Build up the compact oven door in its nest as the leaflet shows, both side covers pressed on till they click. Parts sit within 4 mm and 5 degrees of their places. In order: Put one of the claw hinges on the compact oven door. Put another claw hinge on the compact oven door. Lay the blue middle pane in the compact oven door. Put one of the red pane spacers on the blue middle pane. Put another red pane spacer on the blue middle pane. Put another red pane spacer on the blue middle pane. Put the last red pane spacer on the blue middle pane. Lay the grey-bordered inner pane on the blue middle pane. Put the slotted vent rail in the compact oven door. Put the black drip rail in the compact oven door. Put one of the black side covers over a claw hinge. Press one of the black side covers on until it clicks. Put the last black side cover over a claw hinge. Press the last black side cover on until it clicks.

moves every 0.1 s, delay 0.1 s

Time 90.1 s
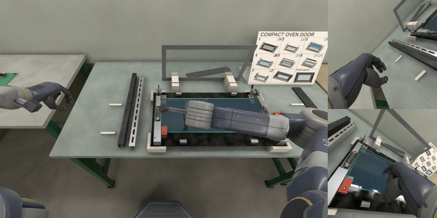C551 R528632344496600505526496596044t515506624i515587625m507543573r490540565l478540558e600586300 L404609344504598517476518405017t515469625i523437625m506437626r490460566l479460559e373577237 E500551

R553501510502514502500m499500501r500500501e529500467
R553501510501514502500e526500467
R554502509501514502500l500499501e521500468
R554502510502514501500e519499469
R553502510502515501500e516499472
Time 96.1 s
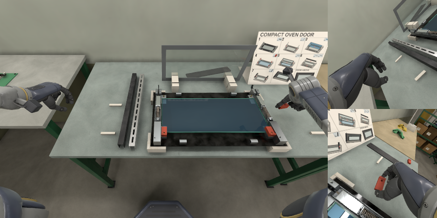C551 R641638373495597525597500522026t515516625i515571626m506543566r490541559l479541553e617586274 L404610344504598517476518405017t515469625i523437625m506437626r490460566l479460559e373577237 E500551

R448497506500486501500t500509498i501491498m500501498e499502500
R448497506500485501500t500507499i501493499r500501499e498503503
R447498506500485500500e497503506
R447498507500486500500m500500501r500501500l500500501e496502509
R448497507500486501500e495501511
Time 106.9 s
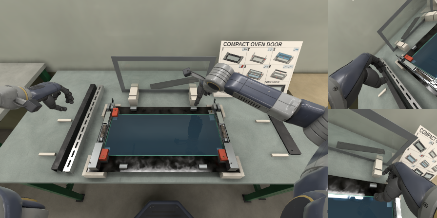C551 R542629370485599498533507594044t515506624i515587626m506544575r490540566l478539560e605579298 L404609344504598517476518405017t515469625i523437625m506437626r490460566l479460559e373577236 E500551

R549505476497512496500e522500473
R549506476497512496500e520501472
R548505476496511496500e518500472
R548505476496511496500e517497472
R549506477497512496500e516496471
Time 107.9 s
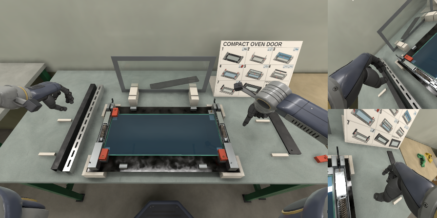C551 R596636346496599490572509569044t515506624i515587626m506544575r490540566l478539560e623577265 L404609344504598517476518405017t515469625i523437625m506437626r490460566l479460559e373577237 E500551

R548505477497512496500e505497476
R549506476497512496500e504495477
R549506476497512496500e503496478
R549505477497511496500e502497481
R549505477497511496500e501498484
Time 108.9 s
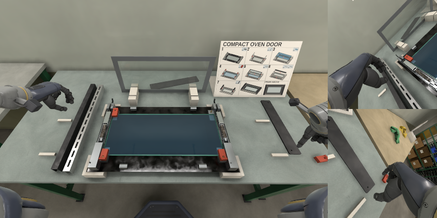C551 R648642322503598480595504532044t515506624i515587626m506544575r490540566l478539560e625575247 L404609344504598517476518405017t515469625i523437625m506437626r490460566l479460559e373577237 E500551

R546506478497511497500e500500500
R537514482498509497500
R525522487498506497500
R512522494
R503517498
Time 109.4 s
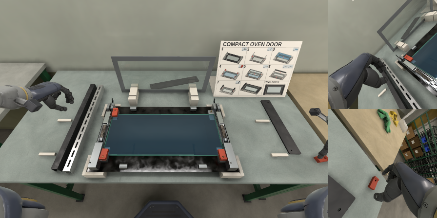C551 R668650313504597474599500516044t515506624i515587626m506544575r490540566l478539560e624577246 L404609344504598517476518405017t515469625i523437625m506437626r490460566l479460559e373577237 E500551

R499509499
hold
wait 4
R499499500
hold
hold
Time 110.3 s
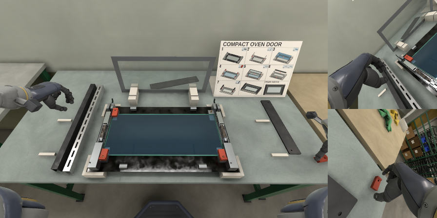C551 R668653313504597474599500517044t515506624i515587626m506544575r490540566l478539560e624580247 L404609344504598517476518405017t515469625i523437625m506437626r490460566l479460559e373577237 E500551

hold
R499506498t500505500i500497500
R499512498500501500500
R500513498t500505500i500496500
R500510499t500504500i500496500
R499505499t500503500i500496500
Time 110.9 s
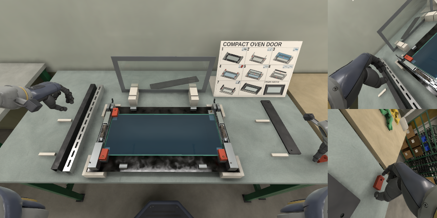C551 R668657313504597474599500516038t515511624i515584626m506544575r490540566l478539560e623582248 L404609344504598517476518405017t515469625i523437625m506437626r490460566l479460559e373577237 E500551

R499502499t500503500i500495500
Rt501503500
Rt501504500i501495500
Ri501495500
Rt501504500i501494500
Rt501504500
Rt501504500i501494500
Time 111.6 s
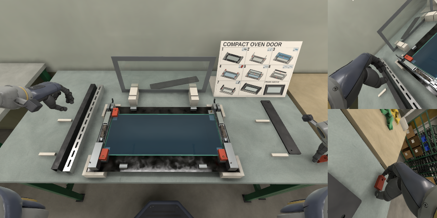C551 R668658313505597474599499516031t514515624i515578626m506544575r490540566l478539560e623583248 L404610344504598517476518405017t515469625i523437625m506437626r490460566l479460559e373577237 E500551

Rt501504500i501494500
Rt501504500
Rt501505500i500493500
hold
R499502499500500501500t500505500i500493500
Rt501504500i501494499m500500499
Rt501509498i502488497m500500497r500500498l501500498
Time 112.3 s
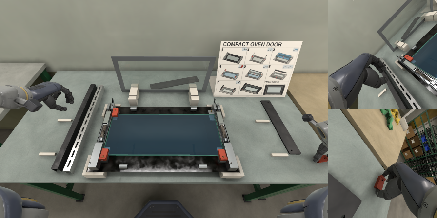C551 R668658313505597474599499516026t514519625i514575626m506544574r490540566l478539560e623583248 L404610344504598517476518405017t515469625i523437625m506437626r490460566l479460559e373577237 E500551

Rt502514497i503483496r500500497
Rt501515497m500500497l501500497
Rt502516497m500500497r500500497
Rm500500497r500500497l500500498
R499501499m500500497l500500498e501496501
R499493499m500500497r499500497l500500498
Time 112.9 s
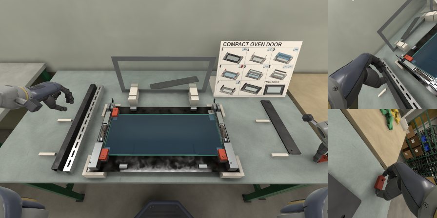C551 R668658313504597474599500516024t515519624i515573625m507544569r491540561l479540556e624582248 L404609344504598517476518405017t515469625i523437625m506437626r490460566l479460559e373577237 E500551

R499483499
R498469500500499500500t501510498i501489498m500500497r500501497l500501498
R492461502500497500500t500507499i500493499m500500497l500501498
R475470510501491500500m500501498e503484494
R459485517500485500500t500508499i501492499r499502499l500501499e502489499
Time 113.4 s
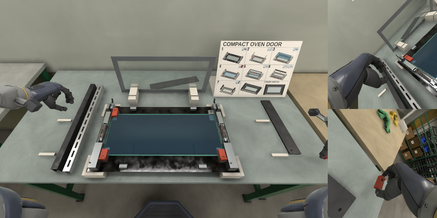C551 R666647313505597475598500518025t515518624i515573625m507544565r490541558l478540553e624577246 L404609344504598517476518405017t515469625i523437625m506437626r490460566l479460559e373577237 E500551

R452493521500483500500t500507499i501492499e501495503
R451494522500483501500e501497505
R452494521500483501500m500500501e501497508
R452494521500483500500r500500501e500499513
R451494521500483500500e500499516
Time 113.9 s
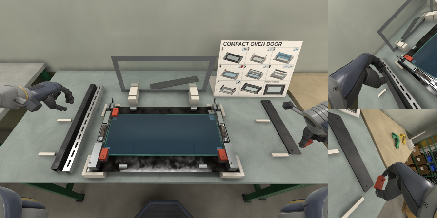C551 R639641326513597478587500550026t515518624i515573626m507545564r490542557l478541552e625573248 L404609344504598517476518405017t515469625i523437625m506437626r490460566l479460559e373577237 E500551

R451494521500482501500l501500501e500499517
R452494521500482501500e499499520
R452494521500483500500e498499524
R452494521500483500500e497500526
R452495521501483500500e496499527
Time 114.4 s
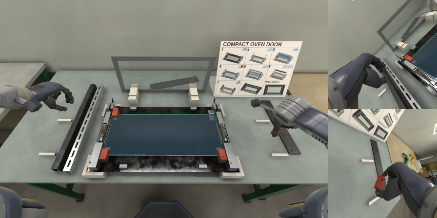C551 R615638336519597482568500573026t515518624i515573626m507545565r490542558l479541553e625573258 L404609344504598517476518405017t515469625i523437625m506437626r490460566l479460559e373577237 E500551

R452494521501483501500e494498529
R452494521500482501500
R452494521500482500500
R452494521500483500500e489500532
R452494520500483500500e487499532
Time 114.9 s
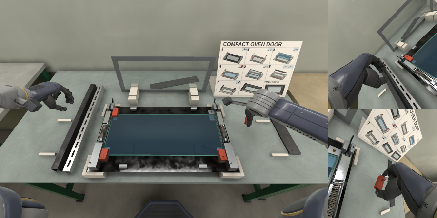C551 R586635350524597490537500593026t515518624i515573626m507545565r490542558l479541553e620572277 L404609344504598517476518405017t515469625i523437625m506437626r490460566l479460559e373577237 E500551

R453494521501483500500e486497531
R453494521501483501500e483498531
R454495520500483501500e483498529
R463504516500486500500e485502523
R474513511501490500500
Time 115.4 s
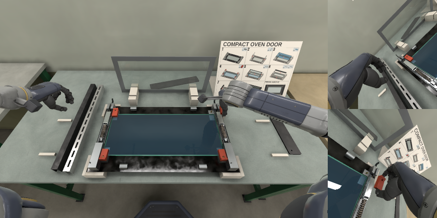C551 R563632360525597498509500600026t515518624i515573626m507545565r490542558l479541553e612571291 L404609344504598517476518405017t515469625i523437625m506437626r490460566l479460559e373577237 E500551

R487517505
R497516500
R501509498
hold
hold
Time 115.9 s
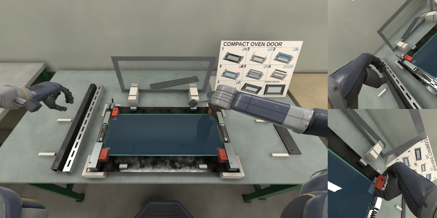C551 R555639363526597500500499600026t515518624i515573626m507545565r490542558l479541553e609575295 L404609344504598517476518405017t515469625i523437625m506437626r490460566l479460559e373577237 E500551

hold
hold
hold
R502500499
hold
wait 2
